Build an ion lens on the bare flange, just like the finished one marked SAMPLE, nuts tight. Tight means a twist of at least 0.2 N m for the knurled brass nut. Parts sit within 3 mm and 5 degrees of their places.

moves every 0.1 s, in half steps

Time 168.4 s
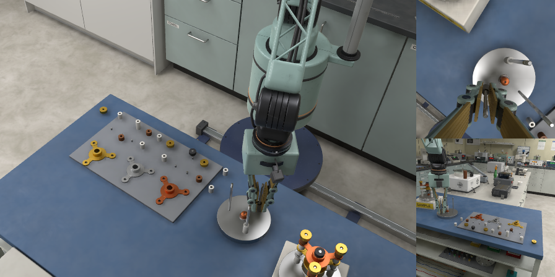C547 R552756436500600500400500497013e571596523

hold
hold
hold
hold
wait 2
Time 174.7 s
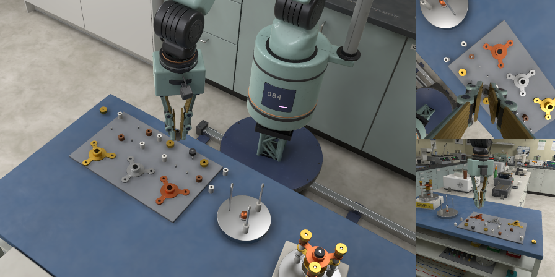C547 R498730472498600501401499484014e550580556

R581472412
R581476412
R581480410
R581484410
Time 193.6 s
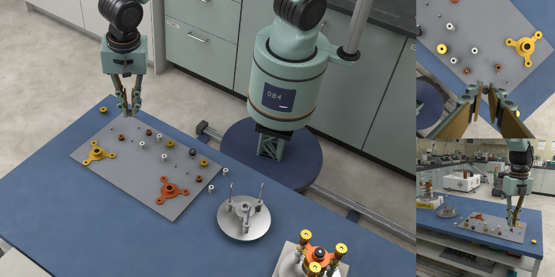C547 R459745508498600501400498496014e528584567

R576466416
R579470417
R579474417
R578474415
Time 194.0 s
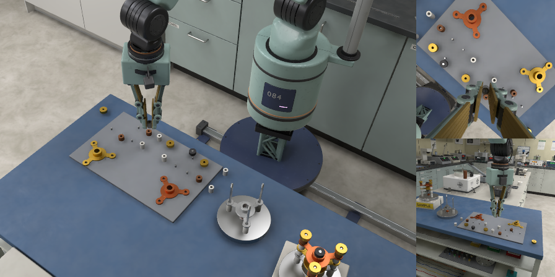C547 R476739490498600501400498496014e539582560

R579474414
R579476414
R579478414
R581478412
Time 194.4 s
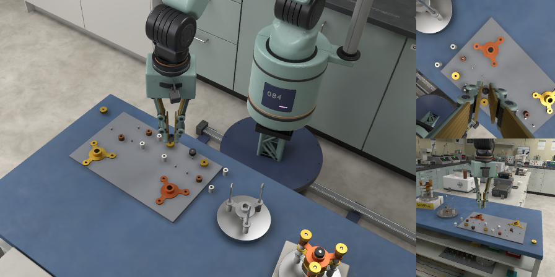C547 R491733474498600501400498496014e548583553

R579480414
R579482414
R579484414
R581484412
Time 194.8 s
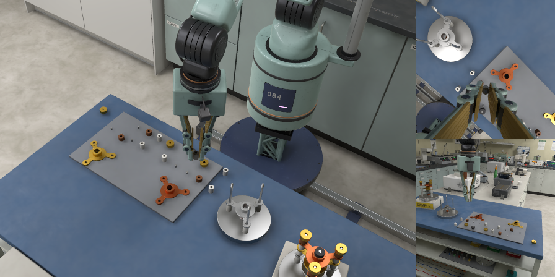C547 R509729455499600501400499496014e556585544

R579486411
R578490412
R579492414
R579496414
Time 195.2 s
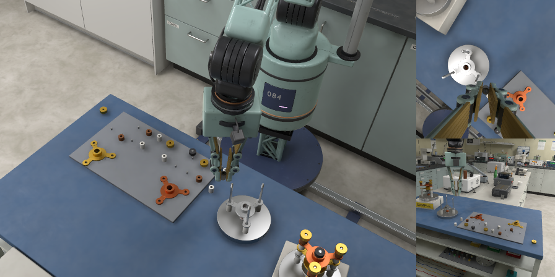C547 R526726436499600501400499496014e563590534

R576502416
R560508432
R541512453
R519510476
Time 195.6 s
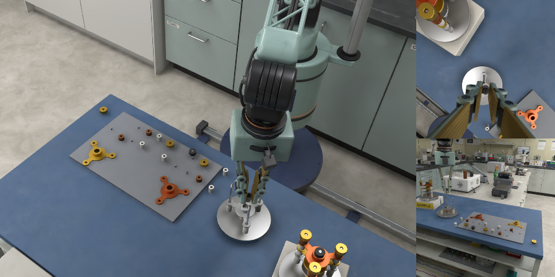C547 R542726419499600502400499496014e569596524

hold
hold
hold
R500506500
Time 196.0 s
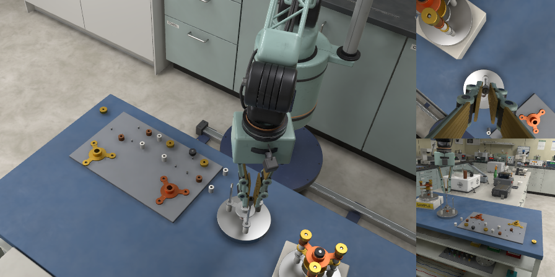C547 R542727419500600500400500496014e569596524

R500510500
R499510498
R500508500
R500510500
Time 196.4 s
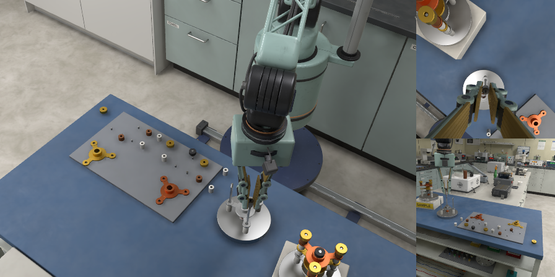C547 R542729418500600500400500496014e569597523

R500514500
hold
hold
hold
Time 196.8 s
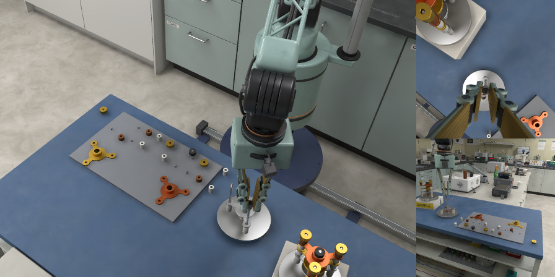C547 R542731419500600500400500496014e569597523

R500500500
R500508500
R500538500
R500570500
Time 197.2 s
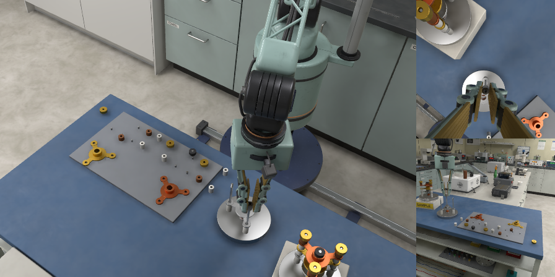C547 R543734418500600500400500496014e568598522

R500578500
R500566500
R498540501
R501520502
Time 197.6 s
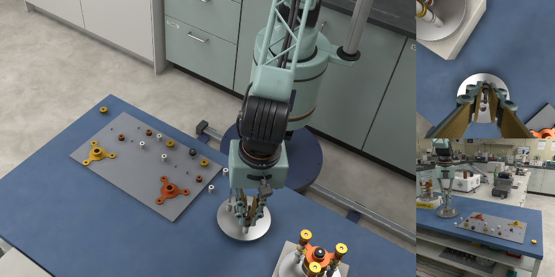C547 R542748418500600501400500496014e567603516

R501504502
hold
hold
R500500500500500500510
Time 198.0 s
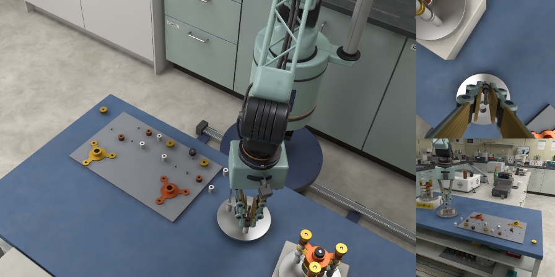C547 R542748419500600500400500496014e567603516

R500500500500500500508
hold
hold
hold
hold
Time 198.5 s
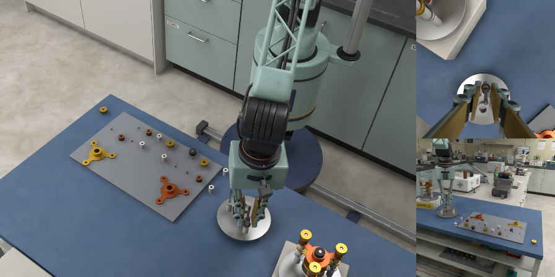C547 R542748419500600500400500496022e567603516

R500470500
R500436500
R500402503
R492396506
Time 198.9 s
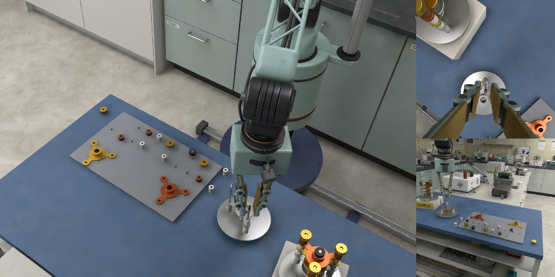C547 R542733419500600499400500496022e568598521

R469408531502502499500
R445436559502504499503
R426470577502506499503
R421490583503506500503
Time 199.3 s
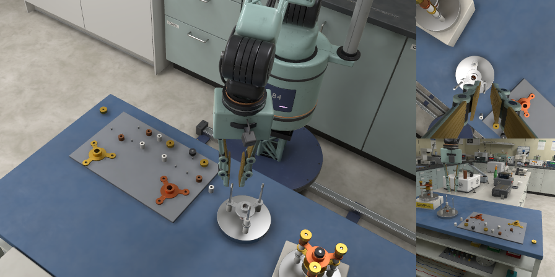C547 R532721429500600499400500498024e565590533

R418508586503506500500
R419518588503504500500
R418526586503504500500
R421534583504506502500
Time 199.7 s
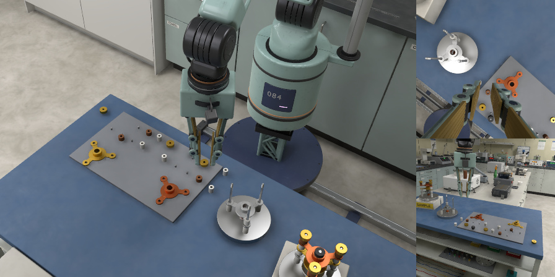C547 R512726450501600499400501503025e557585544

R423540582503506503500
R424544581503504503500
R426552577503504503500
R431562573504506502500
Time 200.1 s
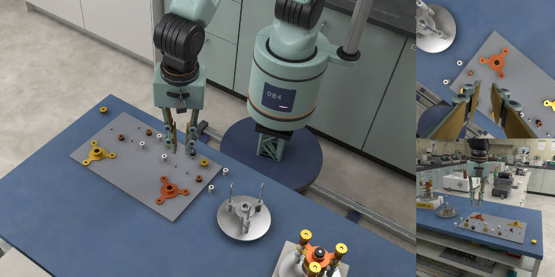C547 R496736467501600499400501506025e549584550

R437568568
R443572557503504503500
R460562543
R475546526
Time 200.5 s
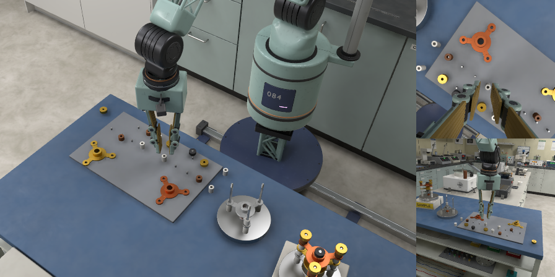C547 R486749478502600500400502509025e539587550

R489522512
hold
hold
hold
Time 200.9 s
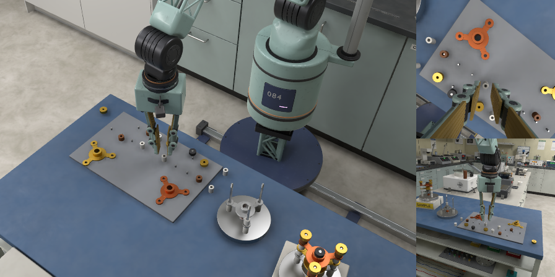C547 R485752479500600500400500509025e538588549

R502516499
R500530500
R500538500500502500500
R500532500
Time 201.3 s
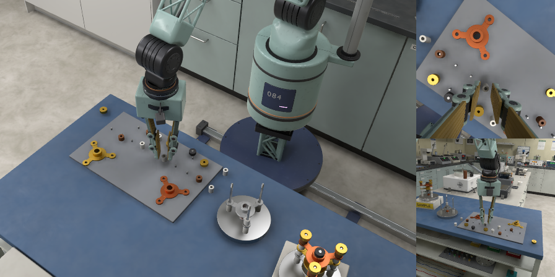C547 R485758479500600501400500509025e536591547

R500524500
R500516500
hold
hold
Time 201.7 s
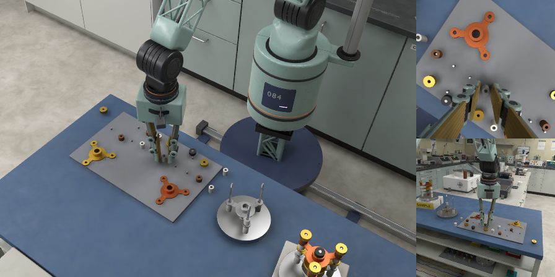C547 R485761479500600500400500509025e535592545

hold
R500500500500500500475
hold
hold
hold
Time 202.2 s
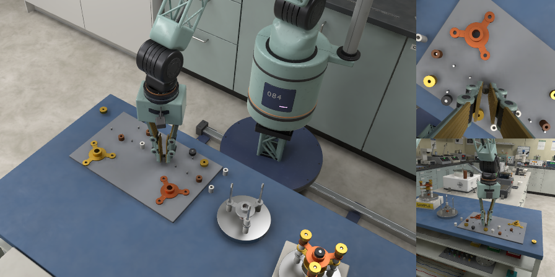C547 R485761479500600500400500509013e535592545

hold
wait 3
R500480500
R503460497
R517438486
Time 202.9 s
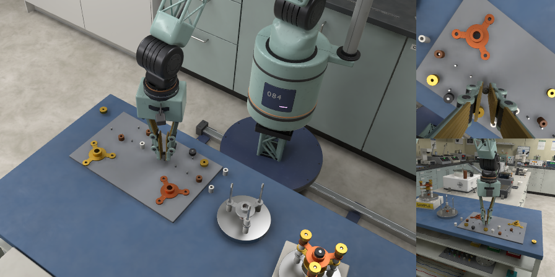C547 R485758479500600500400500509013e536590547

R531430469500502500500
R548426455503506500500
R559434443502506499500
R567444437502506499500
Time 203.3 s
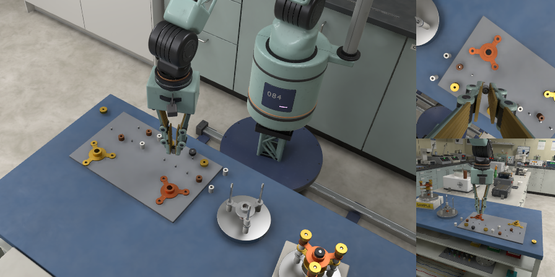C547 R495741470499600500401499513013e546585549

R570448434499504498500
R573452432499506498500
R575456430500506497500
R577464426499506496500
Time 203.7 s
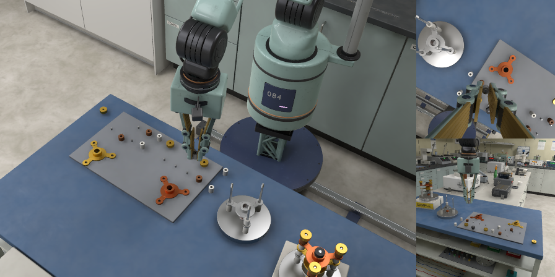C547 R510730456498600501402498517013e556584545

R577472426497506497500
R576480429497504497500
R573492432497504497500
R558506444
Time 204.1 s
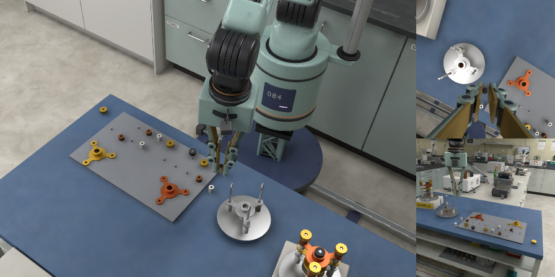C547 R525725442499600501402499521013e563587538

R541512461499502498500
R520510481
hold
hold
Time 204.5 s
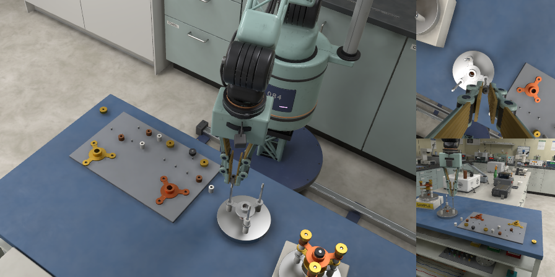C547 R532727435499600501402499522013e565589534

hold
R500504500
R500508500
R500510500
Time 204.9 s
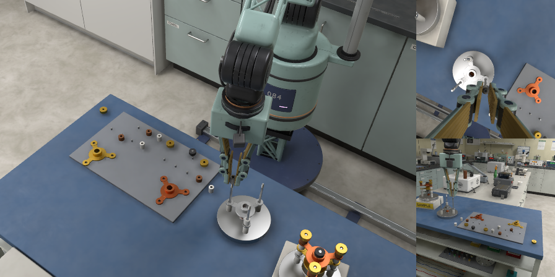C547 R532728435500600501402500522013e565589534

R500510500
R500512500
R500514500
hold
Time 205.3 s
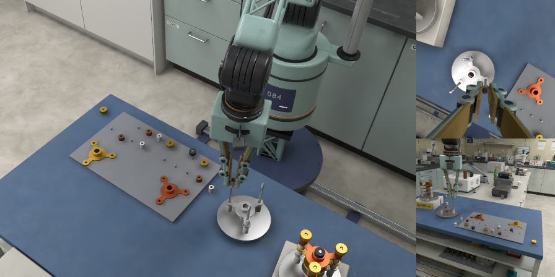C547 R532730435500600501402500522013e565590533

R500502500
hold
hold
R500536500
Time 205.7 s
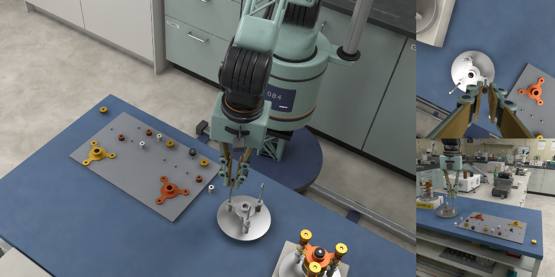C547 R532731435500600501402499522013e565590533

R500572500
R498584501500500500500
R500568500
R500542500
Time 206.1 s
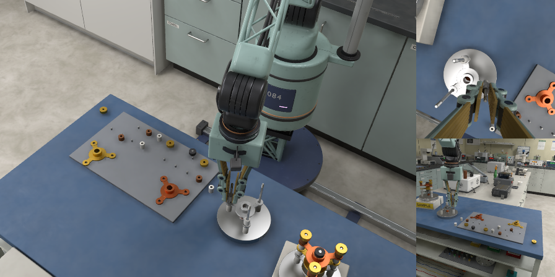C547 R532747435500600501402500522013e562595527

R500520500
hold
hold
R500500500500500500510
R500500500500500500509
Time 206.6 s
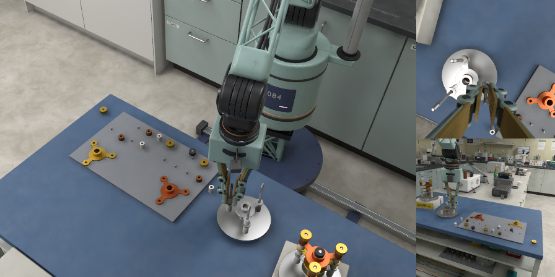C547 R532748435500600500402500522013e562595526

hold
hold
hold
hold
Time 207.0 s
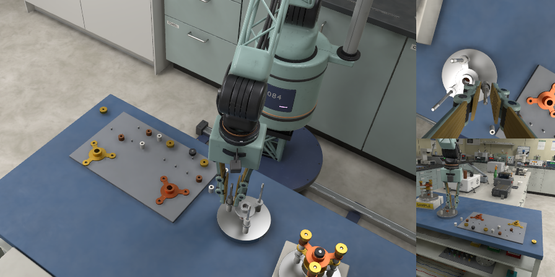C547 R532748435500600500402500522022e562595526

R500470500
R500436500
R501402502
R495392504
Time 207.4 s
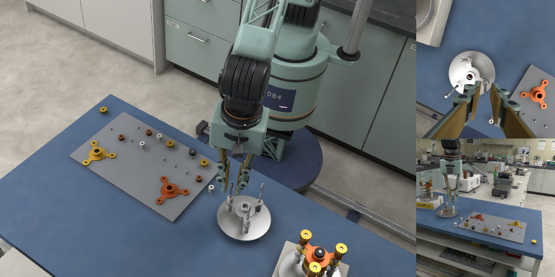C547 R532733435499600500402500522022e564591532

R474400524502502499500
R448424543502504499500
R426466561502506499500
R415498573
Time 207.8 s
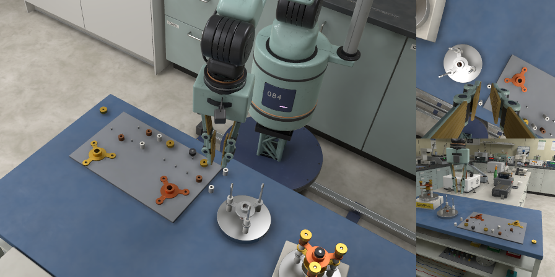C547 R520720446500600499403500525022e562584543

R410524577503504500500
R413534577503506500500
R415542573501506502500
R415548573503506503500
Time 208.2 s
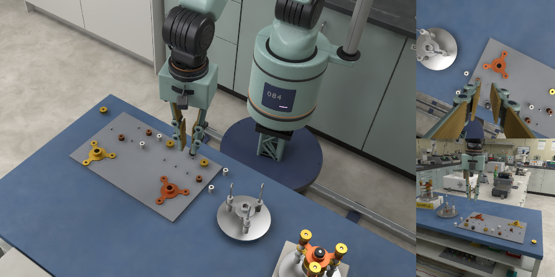C547 R503727460501600499404501528022e553583550

R418550570503506503500
R418554570503504503500
R419556572503504503500
R420556569503506503500
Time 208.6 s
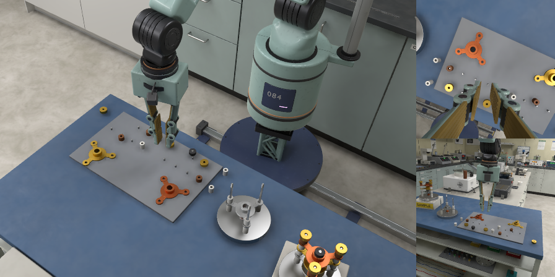C547 R484740477501600499405501532022e542585553

R423556567
R427556566503504503500
R440546553
R457532536501502504500
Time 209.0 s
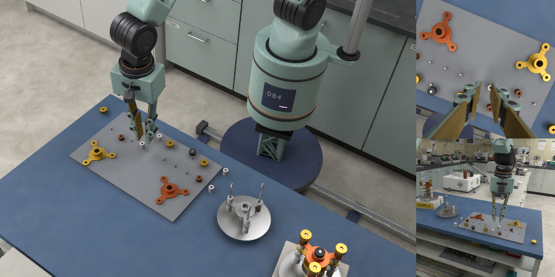C547 R470749489501600500406502534022e530589555

R480516519
hold
hold
hold
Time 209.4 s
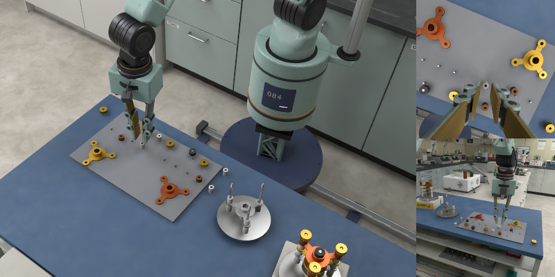C547 R468751491500600500406500535022e529589556

R500516500
R500530500
R500538497
R500534497
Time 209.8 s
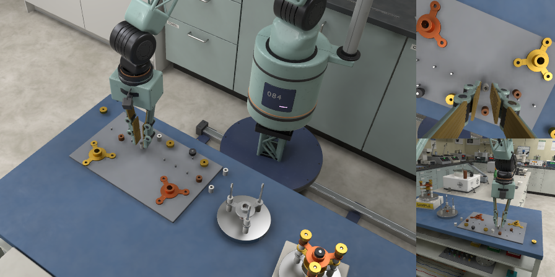C547 R468758491500600500406500535022e527591553

R500526500
R500516500
R500504500
hold
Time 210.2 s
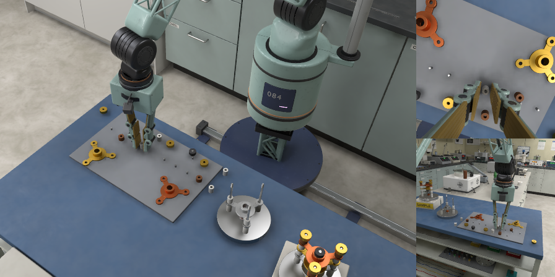C547 R468761491500600500406500535022e525593552

hold
R500500500500500500478
hold
hold
hold
